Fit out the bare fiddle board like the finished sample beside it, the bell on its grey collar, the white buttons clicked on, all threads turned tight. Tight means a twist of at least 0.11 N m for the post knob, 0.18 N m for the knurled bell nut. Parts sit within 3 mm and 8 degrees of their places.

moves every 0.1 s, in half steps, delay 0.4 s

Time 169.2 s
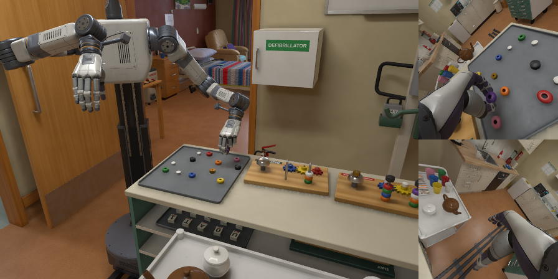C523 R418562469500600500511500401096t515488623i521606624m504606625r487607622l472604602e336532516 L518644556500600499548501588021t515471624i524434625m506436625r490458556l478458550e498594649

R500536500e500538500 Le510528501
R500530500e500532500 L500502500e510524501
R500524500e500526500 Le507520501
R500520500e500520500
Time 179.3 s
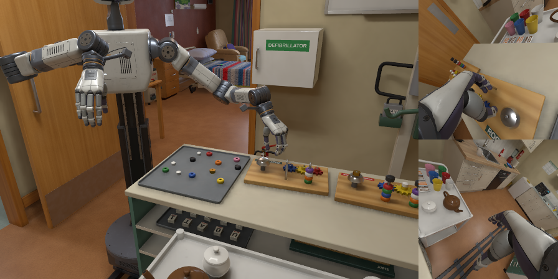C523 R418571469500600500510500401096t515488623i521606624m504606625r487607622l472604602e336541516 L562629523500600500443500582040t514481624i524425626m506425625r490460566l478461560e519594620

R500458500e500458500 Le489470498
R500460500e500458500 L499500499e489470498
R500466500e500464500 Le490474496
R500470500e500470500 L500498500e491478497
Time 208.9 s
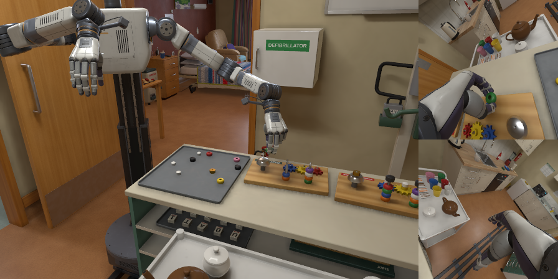C523 R418550469500600500510500401096t515488623i521606624m504606625r487607622l472604602e336520516 L560624514499600500488500599021t515473624i524436626m507436625r490458556l478458551e525566612

L504530498
L500512500
hold
hold
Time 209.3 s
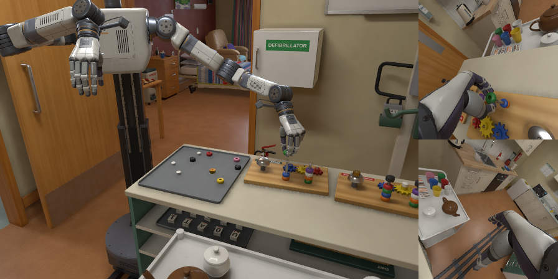C523 R418550469500600500510500401096t515488623i521606624m504606625r487607622l472604602e336520516 L574627511500600500470500595021t515473624i524436626m507436625r490458556l478458551e524566602

hold
hold
L501504499
L501506499
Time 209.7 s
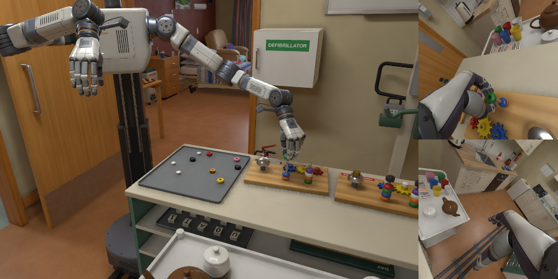C523 R418550469500600500511500401096t515488623i521606624m504606625r487607622l472604602e336520516 L574629511500600500470500595021t515473624i524436626m507436625r490458556l478458551e523567600

L501506499
L500506500
L500508500
L500508500
L500506500
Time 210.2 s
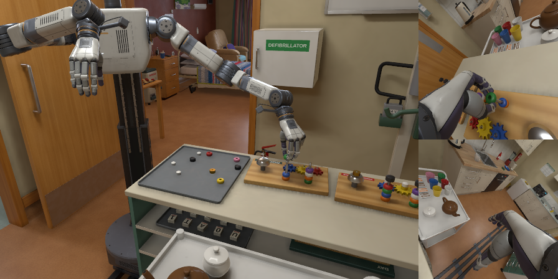C523 R418550469500600500511500401096t515488623i521606624m504606625r487607622l472604602e336520516 L574630511500600500470500595021t515473624i524436626m507436625r490458556l478458551e523567600

L500504500
hold
hold
hold
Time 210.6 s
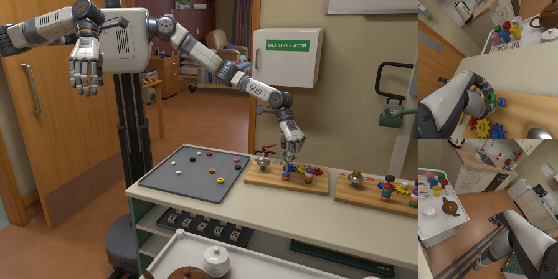C523 R418550469500600500510500401096t515488623i521606624m504606625r487607622l472604602e336520516 L574632510500600500470500595021t515473624i524436626m507436625r490458556l478458551e522568599

L500524500
L500546500
L500558500
L501552499
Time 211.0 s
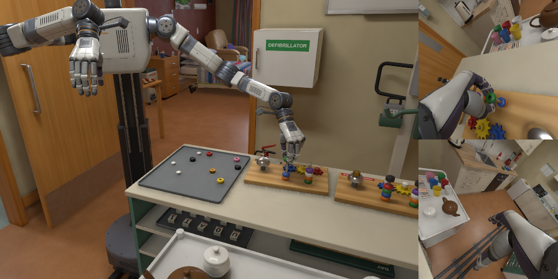C523 R418550469500600500511500401096t515488623i521606624m504606625r487607622l472604602e336520516 L574632510500600500470500595021t515473624i524436626m507436625r490458556l478458551e522568599

L499538499
L500522500
hold
L500504500
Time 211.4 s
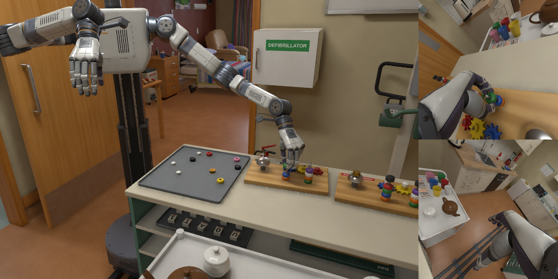C523 R418550469500600500510500401096t515488623i521606624m504606625r487607622l472604602e336520516 L574641511500600500470500595021t515473624i524436626m507436625r490458556l478458551e520570595

hold
L500502500
hold
Lt501494499i499504499m500502499
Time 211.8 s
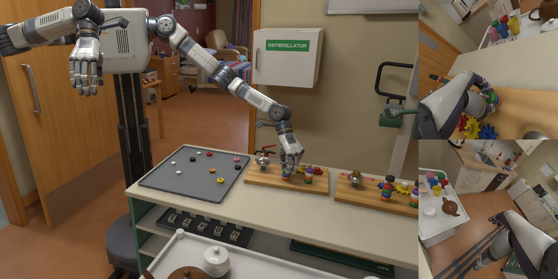C523 R418550469500600500511500401096t515488623i521606624m504606625r487607622l472604602e336520516 L574645510500600500470500595021t515473624i524436626m507436625r490458556l478458551e518571592

Lt501500500i500501500m500501500
Lt500502500i500498500m500498500
Lt500504500i500496500m500496500
Lt500509500i500488500m500489500r500501502l500501501
Lt500508500i500490499r501503503l500500503
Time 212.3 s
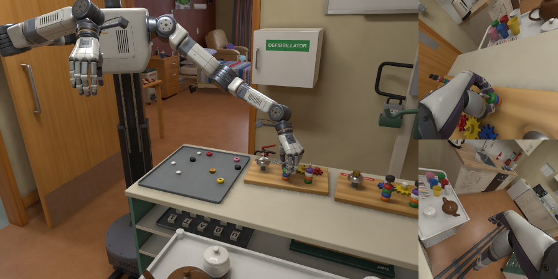C523 R418550469500600500511500401096t515488623i521606624m504606625r487607622l472604602e336520516 L574645510500600500470500595022t515473624i524436626m507436625r490458556l478458551e518571592

Lt500504500i500494499m500494500r500501506l500501504
L500498500
Lt500499500r500501503l501502505
Lt500499500r500500502l501502503
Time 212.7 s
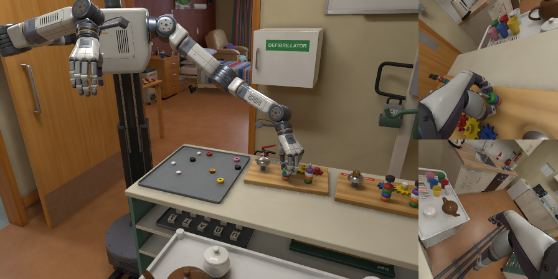C523 R418550469500600500510500401096t515488623i521606624m504606625r487607622l472604602e336520516 L574645511500600500470500595036t515480625i524428626m507429625r490459557l478459552e518571592

Lr500500502l501501503
L500498500r500500502
L500480500r500500502l500500501
L500450500r500500502l500500501
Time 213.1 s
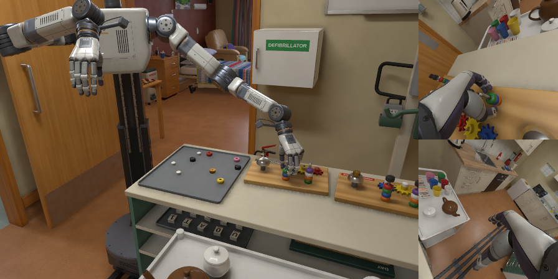C523 R418550469500600500510500401096t515488623i521606624m504606625r487607622l472604602e336520516 L574645510500600500470500595041t515482624i524425625m507426625r490460563l478460557e518571592

L499418501
L495400506
L480408522500498500500
L454438544499492501500
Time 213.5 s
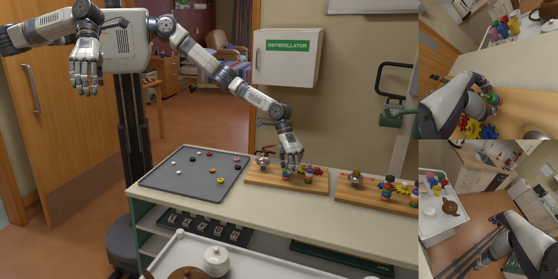C523 R418550469500600500511500401096t515488623i521606624m504606625r487607622l472604602e336520516 L574642510500600500470500595041t515481624i524425625m507426625r490460565l479461559e518571593

L430474563499490501500
L419504572500488503500
L416520575501488501500e477514599
L415528574501488501500
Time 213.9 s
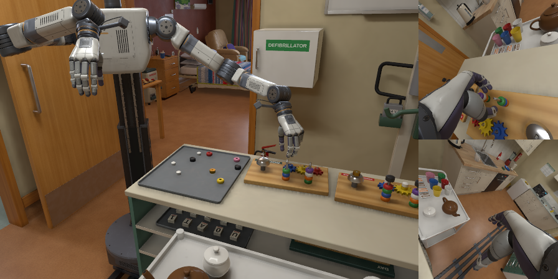C523 R418550469500600500511500401096t515488623i521606624m504606625r487607622l472604602e336520516 L571624513501600500469500595041t515481624i524425625m507426625r490460566l479461560e524566604

L415528574500488500500
L418526574500486500500
L419524575501486501500
L419526575501488501500
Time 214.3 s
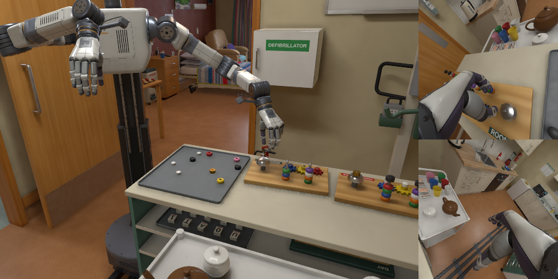C523 R418550469500600500511500401096t515488623i521606624m504606625r487607622l472604602e336520516 L555625528500600500461500592041t515481624i524425625m507426625r490460566l479461560e524566626

L416528575501488501500
L418526574500488500500
L416526572500488500500
L415526574500488500500
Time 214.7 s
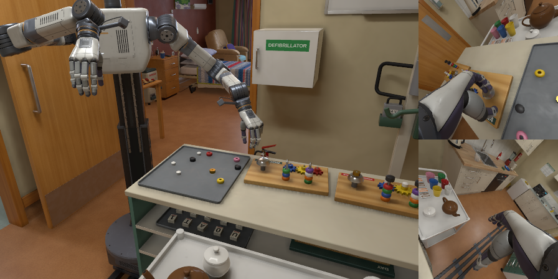C523 R418550469500600500511500401096t515488623i521606624m504606625r487607622l472604602e336520516 L538630543500600500452500588041t515481624i524425625m507426625r490460566l479461560e513572643

L418526574501488501500
L416526575501488501500
L421530571500488500500
L423538568500488500500e406482549
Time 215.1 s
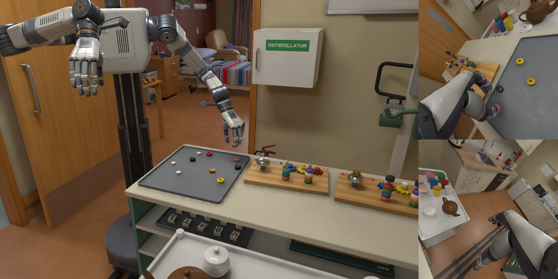C523 R418550469500600500511500401096t515488623i521606624m504606625r487607622l472604602e336520516 L522635558501600500445501583041t515481624i524425625m507426625r490460566l479461560e496577658

L440546553501492501500e440480535
L467554530501496501500e486488515
L490550510e511498500
L500530500e515500498
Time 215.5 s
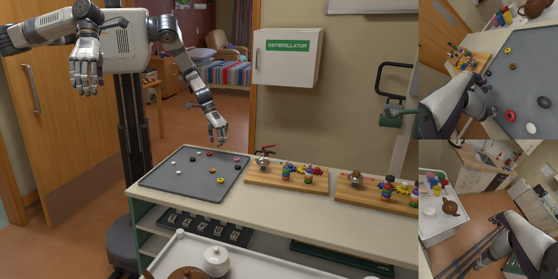C523 R418550469500600500511500401096t515488623i521606624m504606625r487607622l472604602e336520516 L505641573500600500438501578041t515481624i524425625m507426625r490460566l479461560e474577671

hold
hold
L499498501
hold
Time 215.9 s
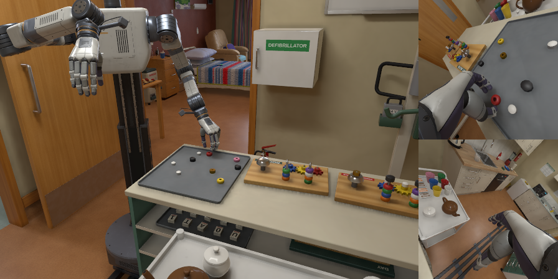C523 R418550469500600500510500401096t515488623i521606624m504606625r487607622l472604602e336520516 L499650579500600500435500576041t515481624i524425625m507426625r490460566l479461560e467575675

hold
hold
hold
L500512500
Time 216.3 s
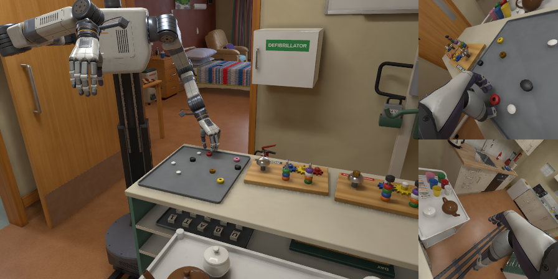C523 R417550469500600500510500401096t515488623i521606624m504606625r487607622l472604602e336520516 L498651579500600500435500576041t515481624i524425625m507426625r490460566l479461560e468575674

L500524500
L499532499
L500528500
L500518500
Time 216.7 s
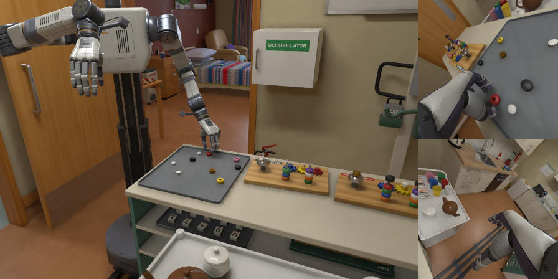C523 R418550469500600500511500401096t515488623i521606624m504606625r487607622l472604602e336520516 L499651579500600500435500576041t515481624i524425625m507426625r490460566l479461560e468575674

L500510500
L500504500
hold
Lm499500500
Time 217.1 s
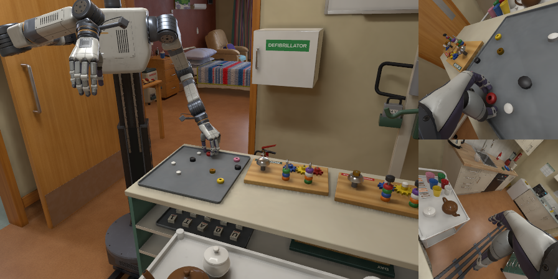C523 R418550469500600500510500401096t515488623i521606624m504606625r487607622l472604602e336520516 L499656579500600500435500576041t515481624i524425625m507426625r490460566l479461560e467577673

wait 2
Lt500488500i500511500m500512500
hold
Lt500488500i500511500
Lt500496499i499501500m500501499
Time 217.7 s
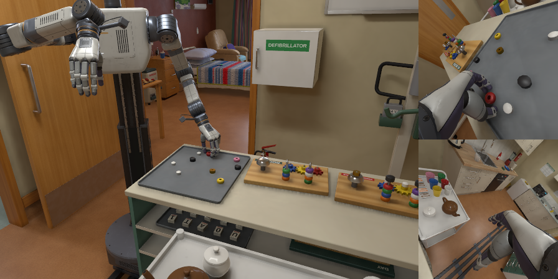C523 R418550469500600500511500401096t515488623i521606624m504606625r487607622l472604602e336520516 L499657579500600500435500576041t515481624i524425625m506426625r490460566l479461560e467577672

Lt500492497i499500499m500502498r500499498l500500498
Lt501489496i499502498m500504497r500500497l501500497
L503484497i499504499m500505498
L505454494t500491498i499505499m500507498r500500497l501499497
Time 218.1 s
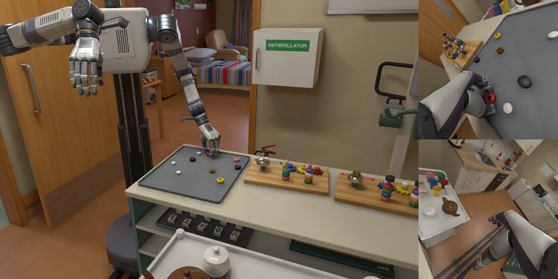C523 R417550469500600500511500401096t515488623i521606624m504606625r487607622l472604602e336520516 L499657579500600500435500576023t515473625i524435625m506435626r490460566l479461560e467577672

L523438481r500500497
L548442457l500500498
L571454435t500490498m500505498r500500497l500500498e588510459
L579466426e593514444
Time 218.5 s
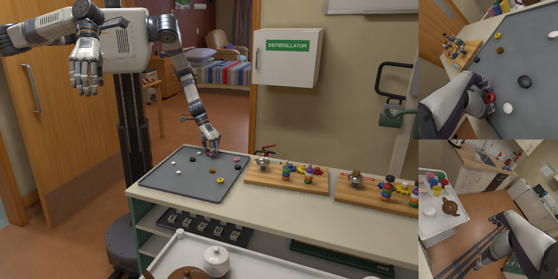C523 R418550469500600500511500401096t515488623i521606624m504606625r487607622l472604602e336520516 L499656578500600500435500576022t516471624i524434625m506434625r490460563l479461557e467577673

L581470425i500504499r500499497l500499498e588512437
L579470426t500492498i500503500m500505499l500499498e580508435
L579468426t500494499i500502500m500504499e577502432
L581470428r500499499
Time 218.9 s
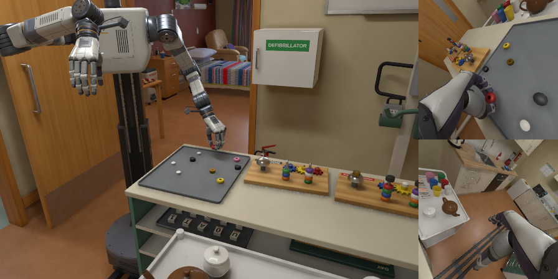C523 R417550469500600500510500401096t515488623i521606624m504606625r487607622l472604602e336520516 L507645571500600500435500576022t515472624i523435625m506435625r490460560l479460555e478577669

L581470428l500499499
L582470426r499499499
L581470425
L579470426
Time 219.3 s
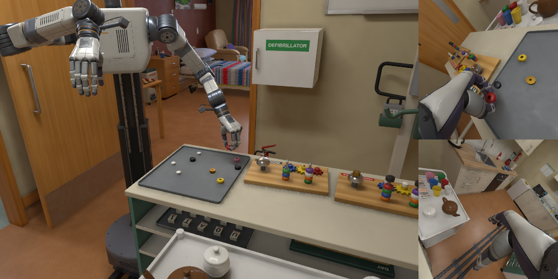C523 R418550469500600500510500401096t515488623i521606624m504606625r487607622l472604602e336520516 L524639556500600500435499576022t515472624i524435625m506434625r490459558l478459552e496578656

L578470428t500493498r500499499
L578470428t500491498i499503499m500505498
L579470429499500499500i499504499m500506498
L581470428t500490498
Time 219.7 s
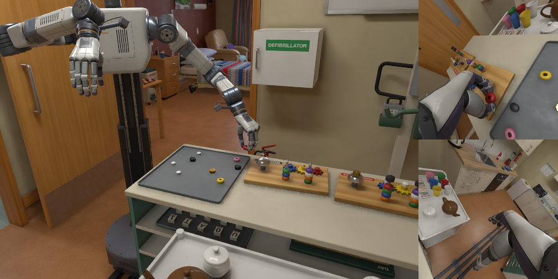C523 R418550469500600500510500401096t515488623i521606624m504606625r487607622l472604602e336520516 L540633541500600501435499576023t515472624i524435625m506434625r490458557l478458551e509577641

L579474426t500490497
L578482428
L562502443
L536530468
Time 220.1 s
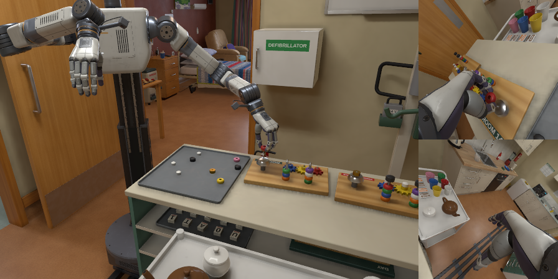C523 R418550469500600500510500401096t515488623i521606624m504606625r487607622l472604602e336520516 L556627526500600501435499576022t515472624i523435625m506434625r490457556l478458551e518573624

L511542488
L501528499
L500510500t499494499i500502499m499504498
hold
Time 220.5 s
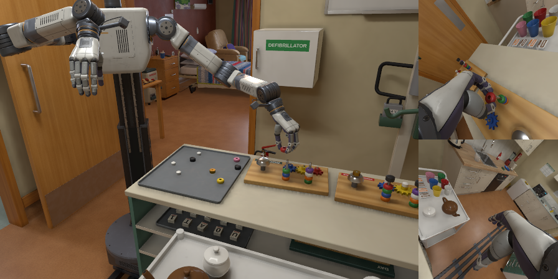C523 R418550469500600500510500401096t515488623i521606624m504606625r487607622l472604602e336520516 L572623512500600500435499576022t515472624i523435625m506434625r490457556l478458551e521570605

hold
L500502500m500504499
hold
hold
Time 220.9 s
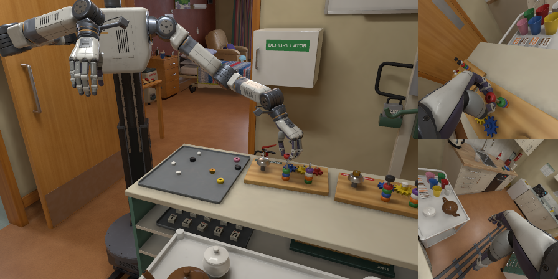C523 R418550469500600500511500401096t515488623i521606624m504606625r487607622l472604602e336520516 L574629511500600500435500576022t515472624i524435625m506434625r490457556l478458551e520571602

Lt500492498i500503499m500505498
hold
L500502500m500506498
L500504500t500491498
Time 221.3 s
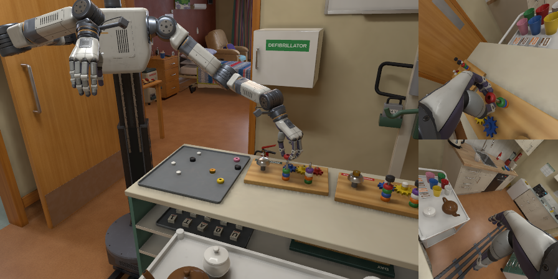C523 R418550469500600500511500401096t515488623i521606624m504606625r487607622l472604602e336520516 L574629510500600500435500576022t515472624i524435625m506434625r490457556l478458551e520571602

L500506500i499503500
L500508500
L499508501
L500508500
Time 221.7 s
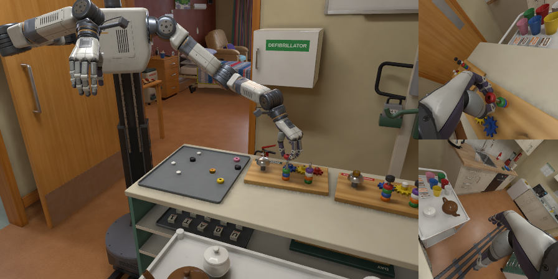C523 R418550469500600500510500401096t515488623i521606624m504606625r487607622l472604602e336520516 L574629511500600500435500576022t515472624i524435624m506435625r490457556l478458551e520572602

L500506500
L500504500t501490498i500504499m500506498
hold
hold
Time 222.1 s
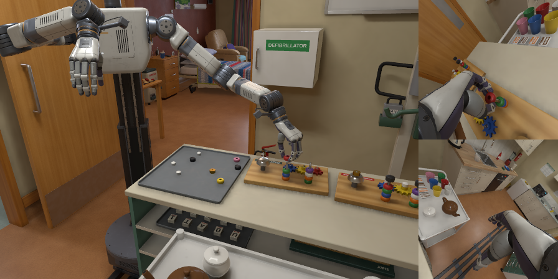C523 R418550469500600500510500401096t515488623i521606624m504606625r487607622l472604602e336520516 L574631511500600500435500576022t515472624i524435625m506435625r490457556l478458551e519572601

L500526500i499504499
L500548500
L500550500
L500532500
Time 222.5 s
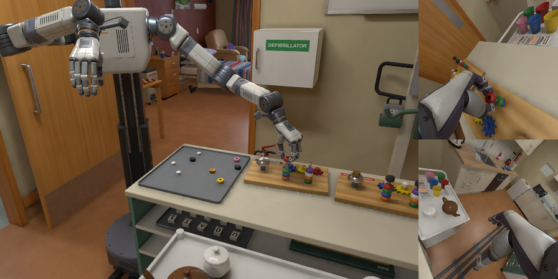C523 R418550469500600500510500401096t515488623i521606624m504606625r487607622l472604602e336520516 L574632511500600500435500576022t515472624i524436625m506435625r490457556l478458551e519572601

L500514500
hold
hold
hold
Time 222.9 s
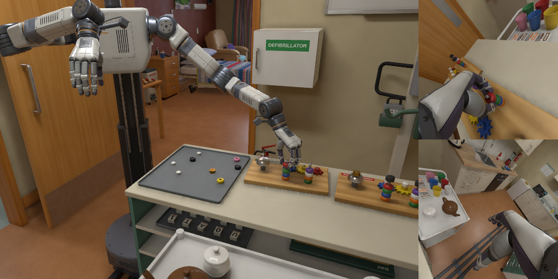C523 R418550469500600500510500401096t515488623i521606624m504606625r487607622l472604602e336520516 L574639511500600500435500576022t515471624i524435625m506434625r490457556l478458551e517574599

hold
Lt500495499i500502499m500503499
Lt500499500i500499500m500500501
Lt500502500i500498500m500498500
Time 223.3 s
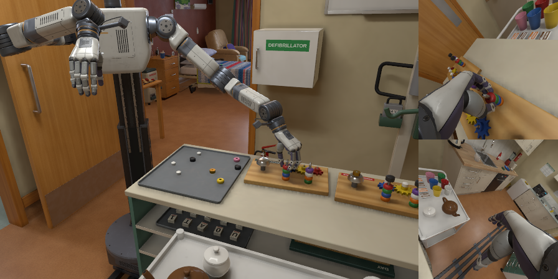C523 R418550469500600500511500401096t515488623i521606624m504606625r487607622l472604602e336520516 L574641511500600500435500576022t515471624i524435625m506434625r490457556l478458551e516574598

Lt500504500i500496500m500496500
Lt500507499i500493500m500493499r500501502l500501501
Lt500506500r500503503l500500503
Lm500497500r500502506l500501504
Lt500501500r500501504l501503504
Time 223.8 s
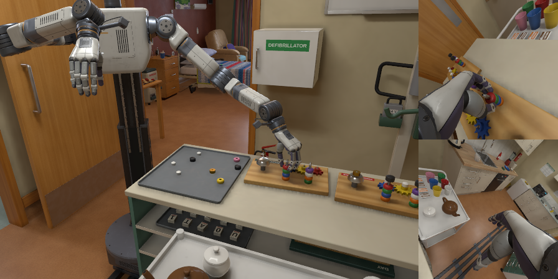C523 R418550469500600500511500401096t515488623i521606624m504606625r487607622l472604602e336520516 L574641511500600500435500576025t515473625i524434625m506433626r490457556l478458551e516574598

L500498500r500500503l501502505
L500496500r500500502
L500478500r500500502
L500448500r500500502l500500502
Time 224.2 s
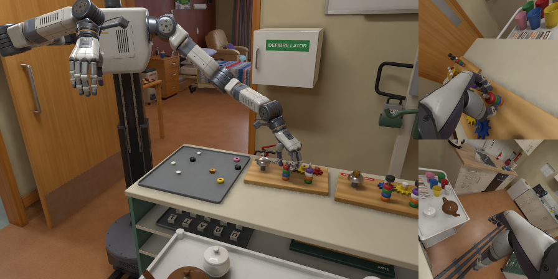C523 R418550469500600500511500401096t515488623i521606624m504606625r487607622l472604602e336520516 L574641511500600500435500576037t515479625i524427625m506427625r490460560l478459554e516574598

L496428504500504500500r500500502
L486426512500512500500r500500502
L478448521500522500500r500500502
L473474524499532501500
